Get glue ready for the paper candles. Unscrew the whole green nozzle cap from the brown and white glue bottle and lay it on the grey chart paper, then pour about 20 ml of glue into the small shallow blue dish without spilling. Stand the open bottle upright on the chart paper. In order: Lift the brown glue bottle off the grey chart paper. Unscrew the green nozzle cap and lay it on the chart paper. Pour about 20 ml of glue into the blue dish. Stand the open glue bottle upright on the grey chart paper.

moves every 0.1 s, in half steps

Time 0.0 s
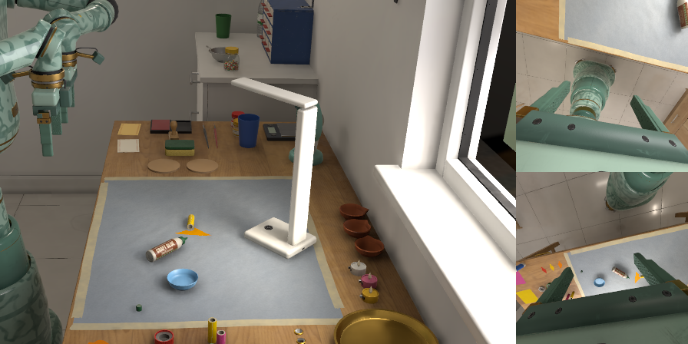C523 R402631591501600500490500599110e359581533 L390641665500600499510499400110e399589737

R500500500500500500460 L500500500500500500460
R504504502500494500460 L504502505500506500460
R509508505500484500460 L509508514500516500460
R522520511500468500487 L519516526500532500471
R537532516500452500500 L530524540501548502500
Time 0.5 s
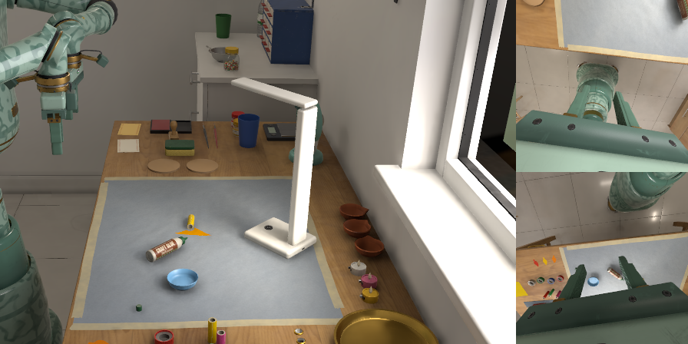C523 R405634592500600500474500597060e361584534 L393643668500600499494499400043e398592740

R549542522500434500500 L542534554501566502500e473552553
R557550523500420500500 L549540563500580500500e463562559
R562554525500414500500 L553544568500586500500e459560557
R563556526500412500500 L554544569500588500500e458554553
R566556526502414499500 L554544569500588500500e457550545
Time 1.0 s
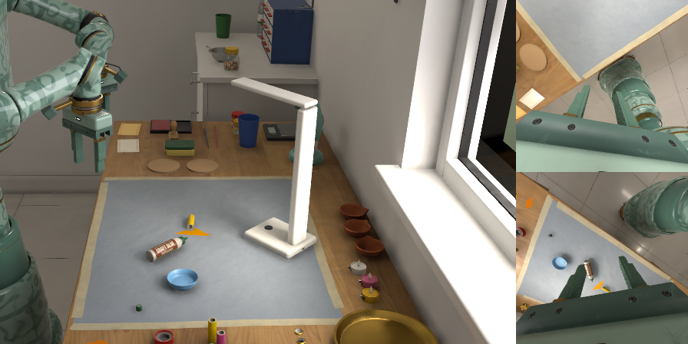C523 R420648598499600500416499555060e372601544 L406654685499600500429499429043e389606754

R566556526500412497500 L555544571500588500500e456546538
R566556526500412497500 L555546571500588500500
R564556525500412497500 L554546569499588498500
R564556525500412497500 L556544568499590498500
R566556526500412497500e524552573 L554542567499590498500
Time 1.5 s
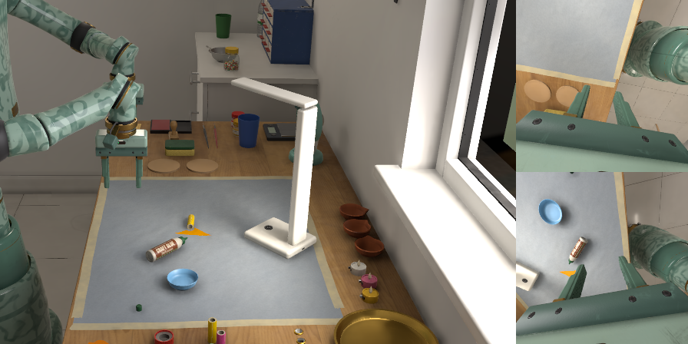C523 R437663605499600500402499479060e380617560 L420666703499600500400499501043e379616762

R566556526500412497500 L556544568499590498500
R566556526500412497500 L554544567499588498500
R562552525500418497500 L552540563499582498500
R555546520500428497500 L546534556499574498500
R543532514499444496500 L536526541499558498500
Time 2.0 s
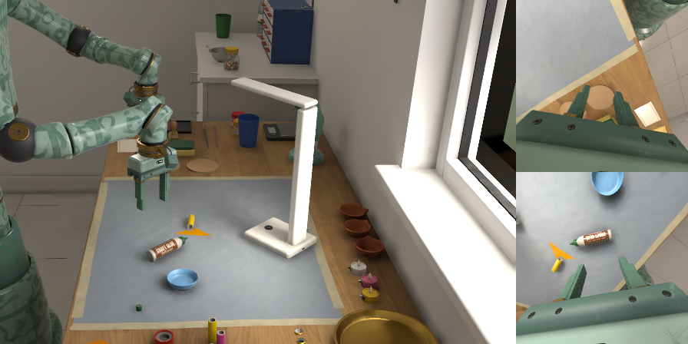C523 R452676612498600500440499420060e387624578 L433676720499600500425499566043e375619763

R529522510500462497500 L524518527500540497500
R517512504500478497500 L514508514500522497500
R507504502
hold
hold
L499500498500500500500
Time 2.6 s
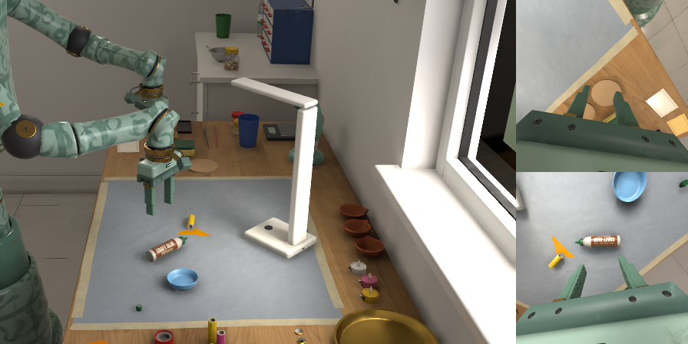C523 R455678613500600500451500413060e390624582 L436678723500600500435500576043e375619763

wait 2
R500498500 L500498500
Re500510497 Le501508502
Re502516496 L500496500e502512506
R499498498e502518493 Le505516509
Re505518491 Le506514511
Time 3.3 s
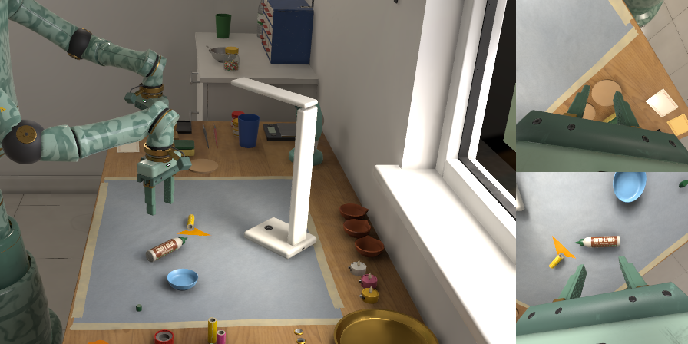C523 R455678613500600500451500413060e390626581 L436678723500600500435500576043e376621764

Re507522489 Le509518511
Re508526488 Le510520512
R500498500e510528487 Le511522514
Re511528486 Le513522515
Re513528484 Le515522516
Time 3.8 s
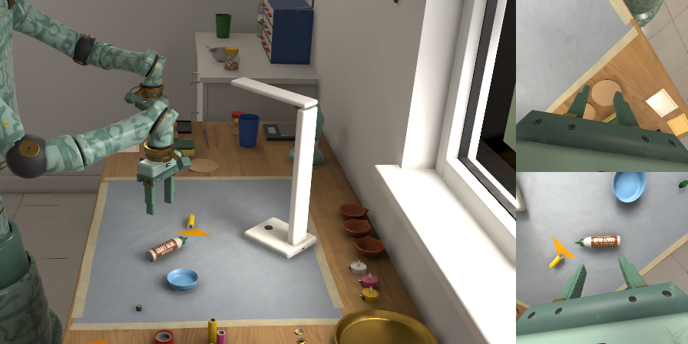C523 R455678613500600500451500413060e392633578 L436678723500600500435500576043e378627767

Re514528483 Le515524516
Re517526483 L500498500e517524514
Re517524483 Le518522516
Re519522482 Le518520516
Re519520482 Le520518515
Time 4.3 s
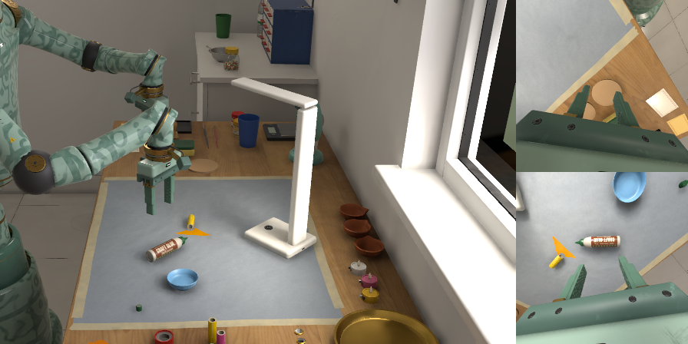C523 R455678613500600500451500413060e397640573 L436678723500600500435500576043e382632771

Re520518481 Le520518515
Re520518481 Le520518515
Re520516481 L500500500e520518515
Re520514481 Le520516515
Re519512482 Le519512513
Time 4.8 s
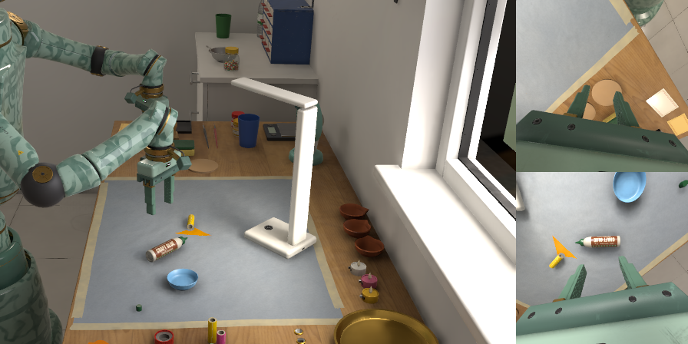C523 R455678613500600500451500413060e402644568 L436678723500600500435500576043e387637775

R499500498e516510485 Le516510510
Re512506490 L500500500e512508508
Re509506492 Le509508505
R500502500
Re505504496 Le504504502
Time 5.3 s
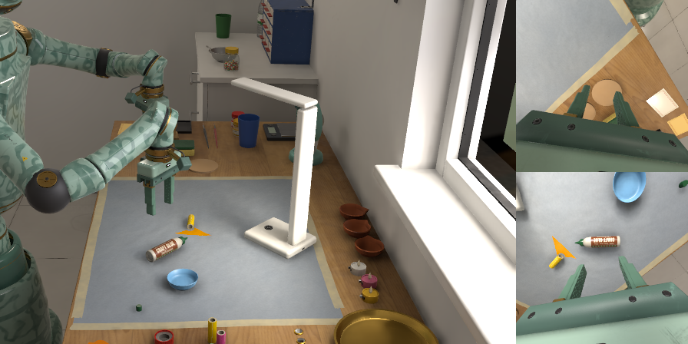C523 R455678613500600500451500413060e405646566 L436678723500600500435500576043e391639777

R500500500 L498500501
hold
hold
R497500500
hold
R500502500500498500500 L499500498500502500500
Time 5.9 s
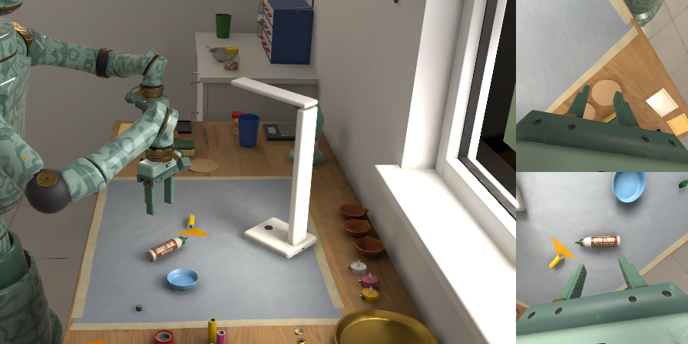C523 R455678613500600500451500413060e405646565 L436678723500600500435500576043e391639778

R500504500501490502500e502498499 L499500498500510500500
R500506500501480502500 L499498496500520500500
R503510497501464504500 L499496493500536500500
R505516496502448506500e502502506 L500492490500552500500
R505522496502432509500e505502509 L501492489500568500500
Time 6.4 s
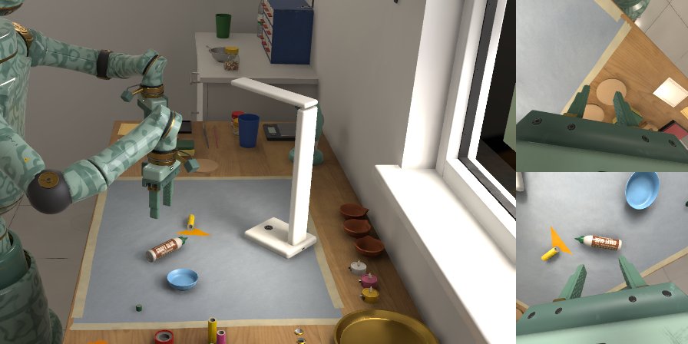C523 R456681612497600500474500403060e406647566 L436677722500600500456500590043e392640776

R506526495502422509500e508500509 L501492489498576501500
R506528495500418510500e510502515 L500492487498580501500
R509526492499418508500e510500515 L500490487500582500500e507500489
R506526492496418508500e510498515 L500490484499582498500e509492492
R506526492496422508500e510504518 L500490484500580500500e509492492
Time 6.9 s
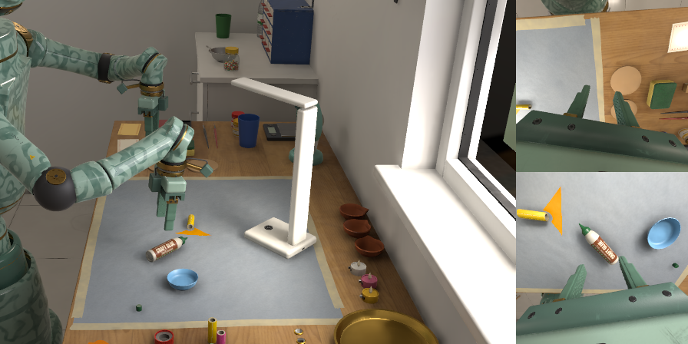C523 R458688611489599495544500410060e408646570 L436675718500600500525500597043e394642773

R506528492495432507500e507510518 L500492487498574501500e508492494
R506526495497446505500e503508513 L501492492498562501500e507490496
R503520497497464503500e501508507 L499494493500544500500
R502514499498480501500e498508504 L499496496500530500500
R500508497
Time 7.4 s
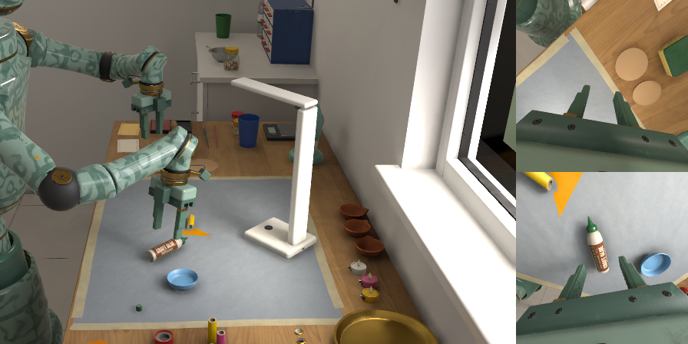C523 R460694609489598486577500437060e409649573 L436674716500600500568500573043e395641771

L499498498500504500500
hold
R498500501
hold
hold
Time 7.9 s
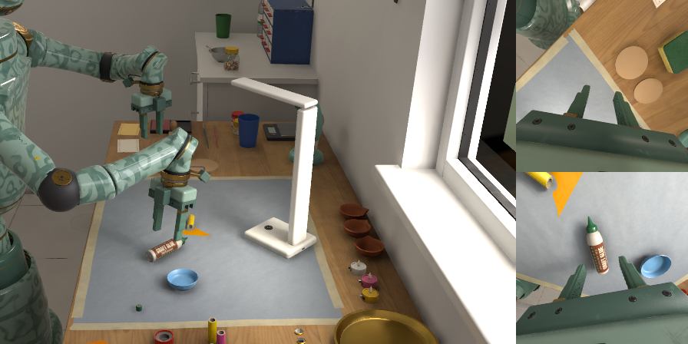C523 R460694609489598486578500437060e409649573 L436674716500600500570500572043e395641771

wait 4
R497496500
hold
R500498500
hold
R500500500500500500484
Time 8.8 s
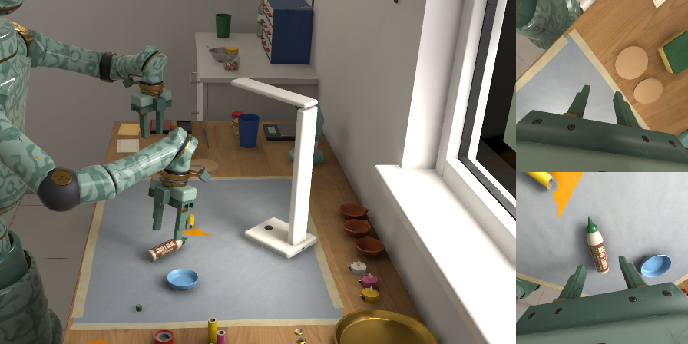C523 R460694609489598486578500437060e409649573 L436674716500600500570500572043e395641771

R498508501
R497518503502502499500
R497530505
R495540507500504500500
R497544505
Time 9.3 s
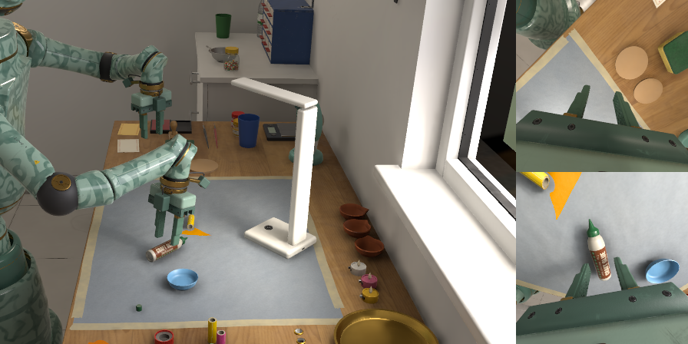C523 R459700610489599487577501436044e407652574 L436674716500600500570500572043e395641771

R498540501
R498530501
R497520500
R500508500
R500502500
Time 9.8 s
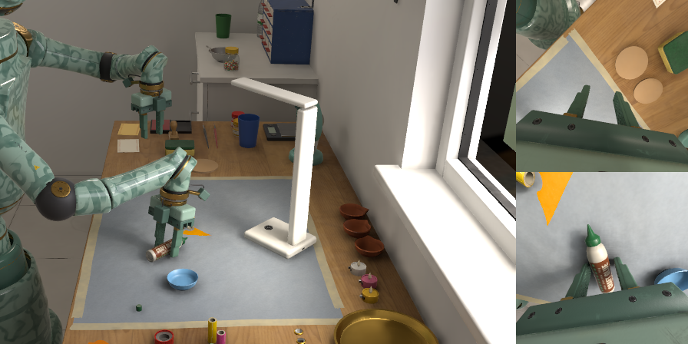C523 R459707611488598487576500435044e406656576 L436674716500600500570500572043e395641771

hold
hold
R500500500500500500495
hold
R498498501500500500495
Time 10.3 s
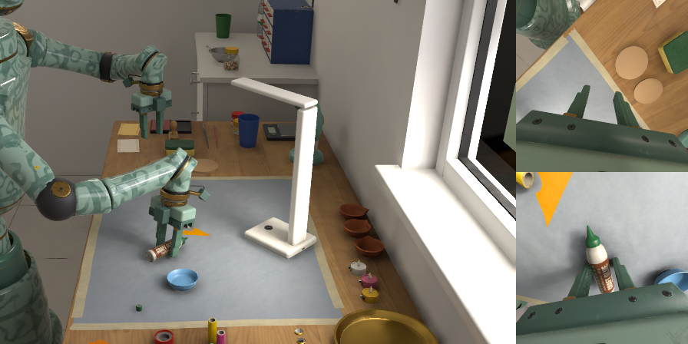C523 R459708611488598487576501435034e406656577 L436674716500600500570500572043e395641771

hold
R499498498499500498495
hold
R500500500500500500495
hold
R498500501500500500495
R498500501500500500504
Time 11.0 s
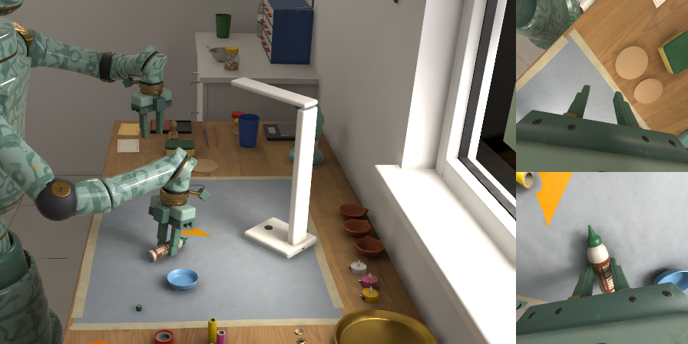C523 R459707611489598487576500435029e406656577 L436674716500600500570500572043e395641771

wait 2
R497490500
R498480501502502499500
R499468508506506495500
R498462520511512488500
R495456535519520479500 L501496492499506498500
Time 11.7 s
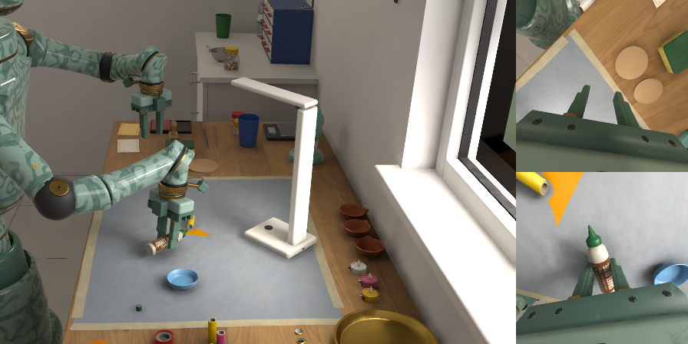C523 R459702613492599491573500432029e406655574 L436674716500600500570500572043e395641771

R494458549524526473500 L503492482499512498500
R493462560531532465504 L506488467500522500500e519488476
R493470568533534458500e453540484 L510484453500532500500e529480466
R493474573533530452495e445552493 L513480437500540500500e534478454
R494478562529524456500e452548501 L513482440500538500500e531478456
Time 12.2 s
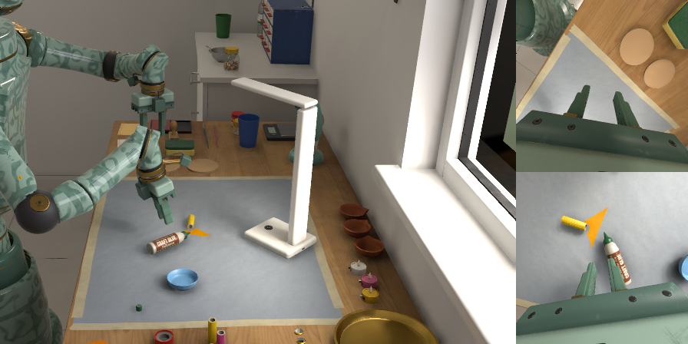C523 R457693628526595515552499415019e396661569 L439670706500600500584500554043e401637764

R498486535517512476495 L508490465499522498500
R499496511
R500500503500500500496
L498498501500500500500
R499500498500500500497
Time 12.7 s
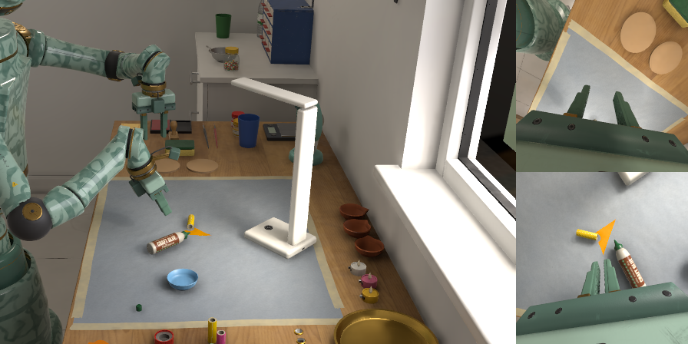C523 R457692633537591520547500412010e393665569 L440669702500600500589500546043e403636761

hold
R500498500500500500540
R499500498497498503540
R499502493494496508540
R500504484488492517526
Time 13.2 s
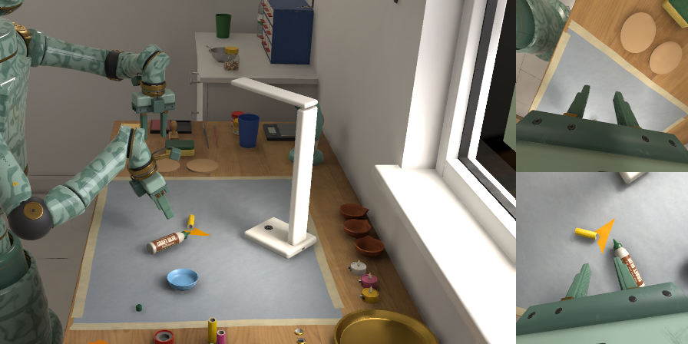C523 R457692632535592518549499413043e394664569 L440669702500600500589500546043e403636761

R504506476483488527500
R505510468477484535500
R507510461472480541500
R505508459470480543500
R504504463472482538500
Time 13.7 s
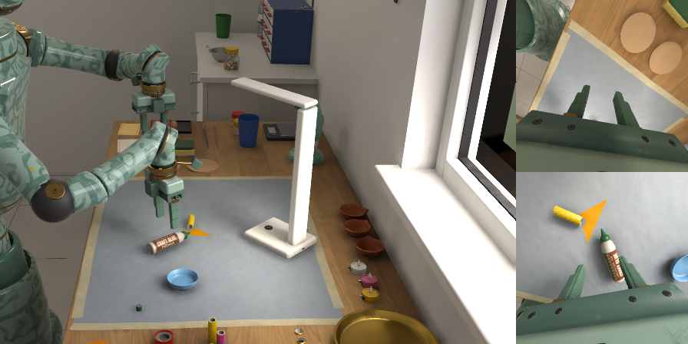C523 R458694624503600500561498421060e406654574 L440669702500600500589500546043e403636761

R502504470480488529500
R502502480486492521500
R501500489492496512500
hold
hold
